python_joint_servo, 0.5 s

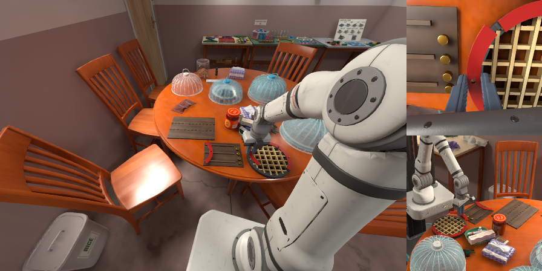R joints -8 9 127 0 44 -11, 442 54 60, 0 0 -100, 32 -95 0, 19. Torso joints 325. Camera 1 171 597, 66 18 -73, 26 -96 0
arm.servo_j([-0.139, 0.164, 2.211, 0.002, 0.770, -0.193])
arm.gripper.move(0.019)
torso.move(0.325)

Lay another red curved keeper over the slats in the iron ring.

arm.servo_j([-0.124, 0.185, 2.223, 0.001, 0.737, -0.092])
arm.gripper.move(0.000)
